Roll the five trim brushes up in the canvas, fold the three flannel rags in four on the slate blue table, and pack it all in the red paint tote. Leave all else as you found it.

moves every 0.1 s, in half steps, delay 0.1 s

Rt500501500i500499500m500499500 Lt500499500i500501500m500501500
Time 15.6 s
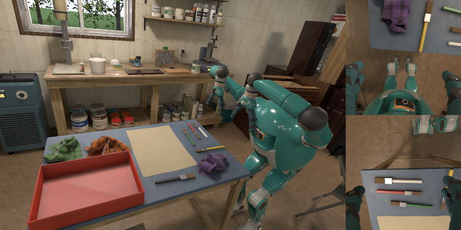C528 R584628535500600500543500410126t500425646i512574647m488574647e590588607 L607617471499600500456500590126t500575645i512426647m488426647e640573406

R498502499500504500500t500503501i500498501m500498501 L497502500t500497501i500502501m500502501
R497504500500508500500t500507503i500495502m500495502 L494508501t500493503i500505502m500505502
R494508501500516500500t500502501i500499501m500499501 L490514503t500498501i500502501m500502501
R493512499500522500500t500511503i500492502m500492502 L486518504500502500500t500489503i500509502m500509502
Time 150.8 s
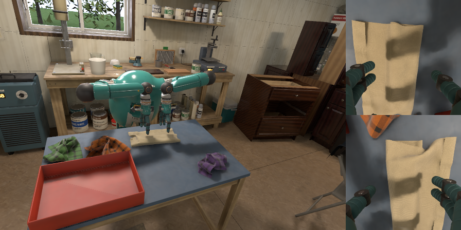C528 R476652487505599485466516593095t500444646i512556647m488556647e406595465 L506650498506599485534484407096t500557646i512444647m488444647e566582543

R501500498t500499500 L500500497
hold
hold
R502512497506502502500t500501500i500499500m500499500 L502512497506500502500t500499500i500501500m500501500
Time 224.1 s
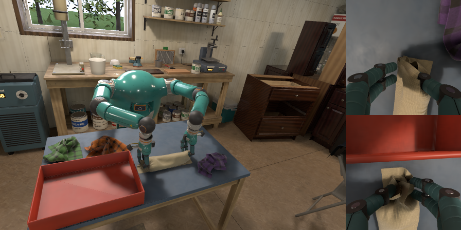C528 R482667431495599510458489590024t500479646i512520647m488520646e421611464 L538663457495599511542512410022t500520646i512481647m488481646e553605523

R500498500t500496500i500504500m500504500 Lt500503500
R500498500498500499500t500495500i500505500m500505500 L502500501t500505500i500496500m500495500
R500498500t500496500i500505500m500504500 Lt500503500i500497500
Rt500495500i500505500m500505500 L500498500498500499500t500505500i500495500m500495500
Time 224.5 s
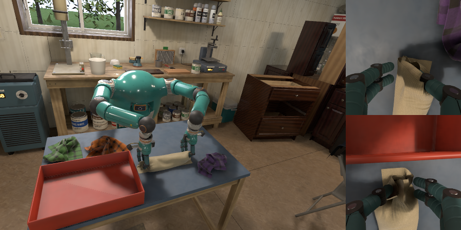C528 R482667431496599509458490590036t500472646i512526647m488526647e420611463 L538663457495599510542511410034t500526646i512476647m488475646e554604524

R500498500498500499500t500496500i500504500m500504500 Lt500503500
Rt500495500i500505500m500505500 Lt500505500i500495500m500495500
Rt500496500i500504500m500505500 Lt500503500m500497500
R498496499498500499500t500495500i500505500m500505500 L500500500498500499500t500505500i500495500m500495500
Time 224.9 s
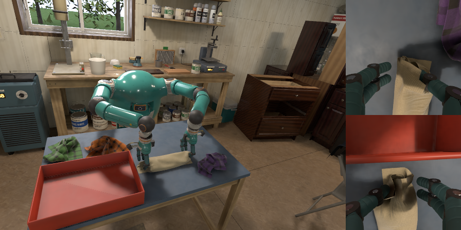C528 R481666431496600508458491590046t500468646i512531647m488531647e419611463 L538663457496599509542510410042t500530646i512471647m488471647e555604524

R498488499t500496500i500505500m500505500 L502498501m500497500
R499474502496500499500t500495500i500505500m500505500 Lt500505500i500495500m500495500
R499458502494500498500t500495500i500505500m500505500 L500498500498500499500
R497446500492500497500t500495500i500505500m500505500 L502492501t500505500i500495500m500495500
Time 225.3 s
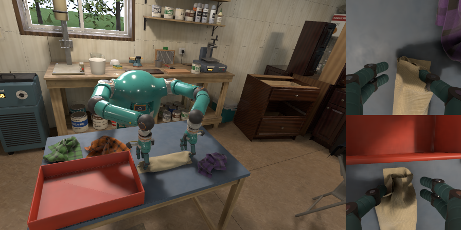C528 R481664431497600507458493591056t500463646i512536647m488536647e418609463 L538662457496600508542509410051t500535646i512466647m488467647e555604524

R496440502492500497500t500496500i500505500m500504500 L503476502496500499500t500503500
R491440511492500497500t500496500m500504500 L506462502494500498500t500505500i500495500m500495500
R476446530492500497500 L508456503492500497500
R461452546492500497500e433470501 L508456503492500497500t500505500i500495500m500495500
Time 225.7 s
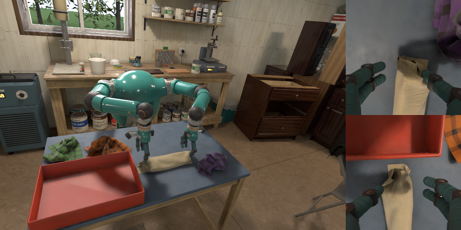C528 R480650432500600500458500591068t500457646i512542647m488542647e411602463 L539657457498600505542505409062t500540646i512461647m488461647e557600527

R454458555494500498500e428472504 L509456507492500497500t500503500
R452462561496500499500e430472508 L518454512492500497500
R452462561497500498500 L535454523488500496500
R452462561497500498500 L548454530483500492500
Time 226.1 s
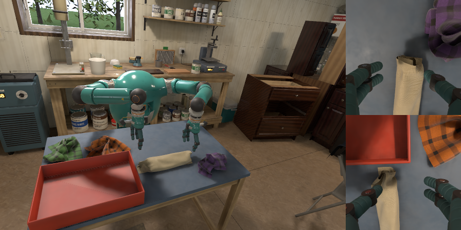C528 R471642443502600495458505591069t500456646i512542647m488543647e399597464 L542648459500600500542500409069t500544646i512457647m488458647e560595530

R452462561 L554456535483500492500
R454464558498500499500 L551460533485500493500
R464472545497500500500 L540468527488500496500
R475482531497500500500 L526478518492500497500
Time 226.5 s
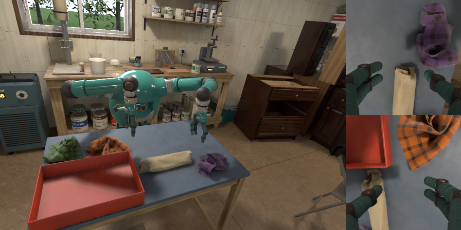C528 R459633457504600492459509591069t500456646i512542647m488543647e385593467 L553638467506599487541485410070t500544646i512457647m488457647e571590545

R488492516 L514490508497500498500
hold
hold
R501500498
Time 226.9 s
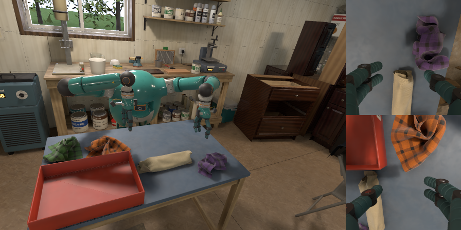C528 R457631460504600491459509590069t500456646i512542647m488543647e383592468 L556636468507598484541482411070t500544646i512457647m488457647e572589547

L502502501498500499500t500499500i500501500m500501500
L503506502494500498500t500495500i500504500m500504500
L508512503488500496500t500497500
L511516506482500491500t500493500i500505500m500505500
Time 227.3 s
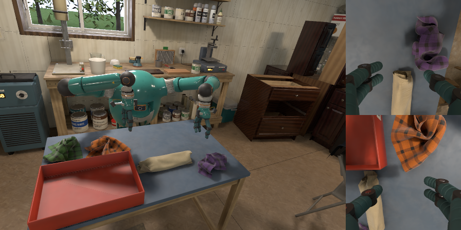C528 R457631460504600492458509590069t500456646i512542647m488543647e383592468 L556637468508598482541480411067t500542646i512458647m488458647e573589548

L514520508476498489500t500499500i500501500m500501500
L513522510473498489500t500496500i500503500m500503500
L513522510475500490500t500490498i500509499m500508499
L513522510476500489500t500497500i500504500m500504500
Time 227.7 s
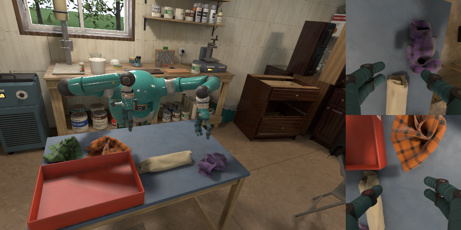C528 R457631460504600492458509590069t500456646i512542647m488543647e383592468 L559641470516593467540463416059t500538646i512462647m488462647e578591557

L513522510474500487500t500494499i500505499m500505499
L514520508474500487500t500500501i500501500m500500501e516506538
L514520508476500489500t500497500i500503500m500502500
L511520506475498490500t500500501i500500501m500500501
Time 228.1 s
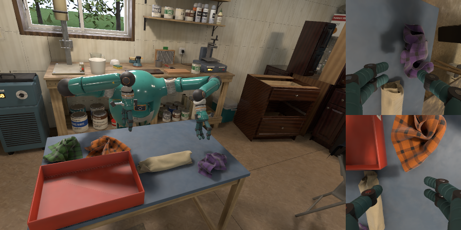C528 R457631460504600492458509590069t500456646i512542647m488543647e383592468 L562645471524583450535445425047t500531645i512468646m488467646e583593565

L512524501475498490500t500497500i500505500m500505500
L518530496474500487500
L523536490473500486500t500496500i500505500m500505500
L525542481470500486500t500499500i500501500m500501500
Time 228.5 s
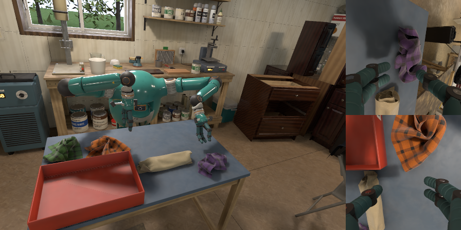C528 R457631460504600492458509590069t500456646i512542647m488543647e383592468 L565650471531570436531429437042t500529645i512471647m488470647e585597570

L521542476472500488500t500493498i500505499m500505499
L517534478477502490500t500498500i500503500m500504500
L512520484483502492500t500492498i500506499m500506499
L506508492491500495500t500501501i500500501m500500501
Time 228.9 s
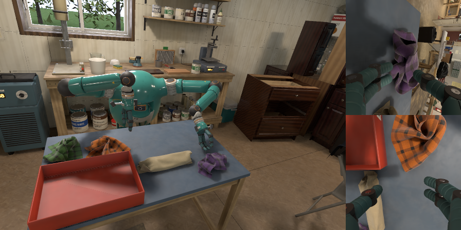C528 R457631460504600492458509590069t500456646i512542647m488543647e383592468 L570658467536554424523416452032t500524644i512475646m488475646e587605570

Lm500500501
Li500499500
hold
L501502498
L504502495
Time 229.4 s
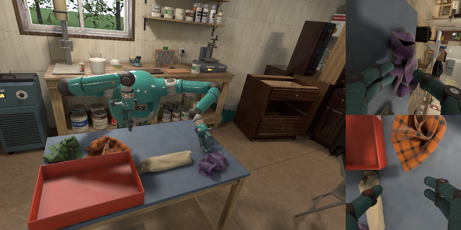C528 R457631460503600491458509590069t500456646i512542647m488543647e383592468 L571659466538550422522413455032t500525645i512476646m488476647e587607570

L505504491e498496493
L508508486
L512508482
L512508482
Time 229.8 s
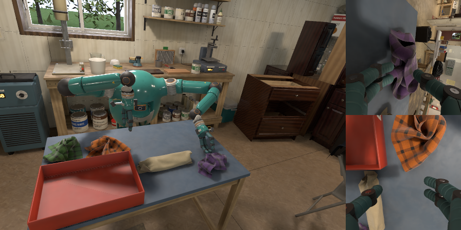C528 R457631460503600491458509590069t500456646i512542647m488543647e383592468 L572661463538550422522413455032t500525645i512476646m488476647e587607568

L512504479
L511504480
L511502480
L508500483
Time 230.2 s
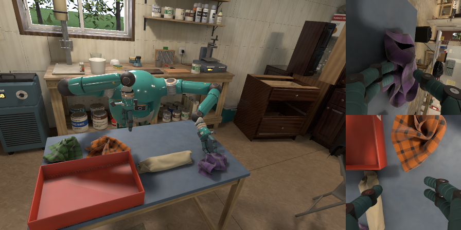C528 R457631460503600492458509590069t500456646i512542647m488543647e383592468 L575661459537550422522413455032t500525645i512476646m488476647e586608565

L504500488
hold
hold
hold
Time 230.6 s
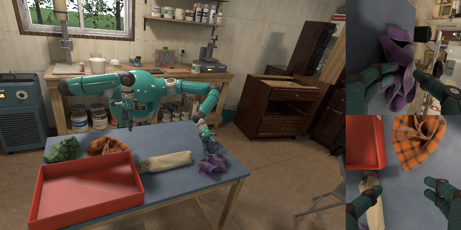C528 R457631460503600492458509590069t500456646i512542647m488543647e383592468 L576661457537550422522413455032t500525645i512476646m488476647e586608564

hold
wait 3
Lt500499500m500502499
Lt500495499i500503500m500505499
L501502498t500496500i500504500m500504499
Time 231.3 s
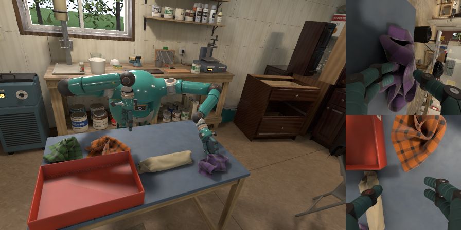C528 R457631460503600492458509590069t500456646i512542647m488543647e383592468 L576661457538550422522413455031t500525645i512476646m488477647e586608565

Lt500494498i500504499m500505499
Lt500500501i500501500m500501500
Lt500496499i500503499m500503499
Lt500501501i500500501m500500501
L501500498t500498499i500501500m500501500
L502500497t500492498i500506499m500506499
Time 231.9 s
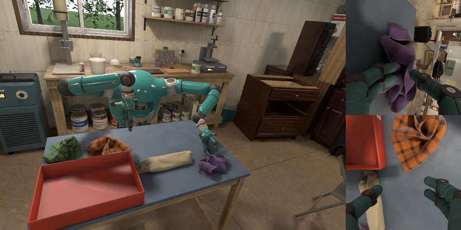C528 R457631460503600492458509590069t500456646i512542647m488543647e383592468 L576662457537550422522413455021t500519645i512481646m488482646e586609564

L503500492t500498500i500504500m500503500
L504500488t500495499i500505499m500505499
L507500485t500488496i500510497m500510497
L507500485t500484493i500512495m500513495
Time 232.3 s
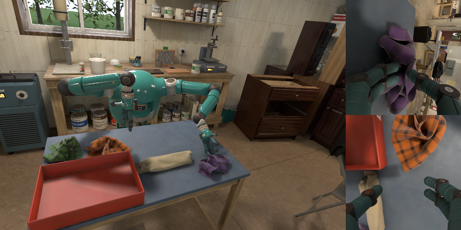C528 R457631460503600491458509590069t500456646i512542647m488543647e383592468 L577662455538550422522413455011t500514644i512486645m488486645e585609563

Re500500500 L507500485t500489495i500509497m500510497e494494488
L507500485t500498500i500503500m500504500
L507500488t500503503i500499502m500499502
L503500492t500505504i500498502m500497502
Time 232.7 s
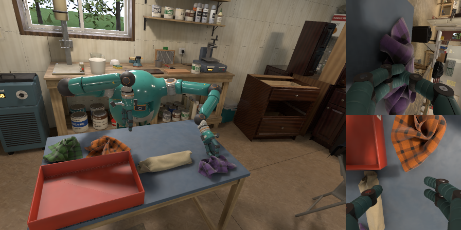C528 R457631460503600492458509590069t500456646i512542647m488543647e383592468 L578662452538550422522413455000t500503640i512494643m488495643e585608561

Li500498502
Lt500503502i500498501m500498501
Lt500509503i500493502m500492502
hold
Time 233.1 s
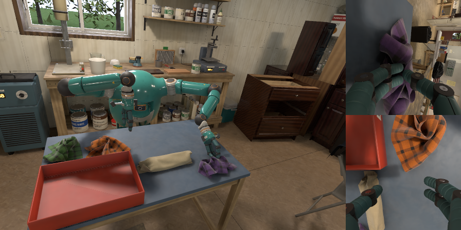C528 R457631460503600491458509590069t500456646i512542647m488543647e383592468 L579662451538550422522413455000t500508643i512492645m488493645e584608561

Lt500507501
Lt500503500
Lt500495500i500504500m500504500
Lt500495500
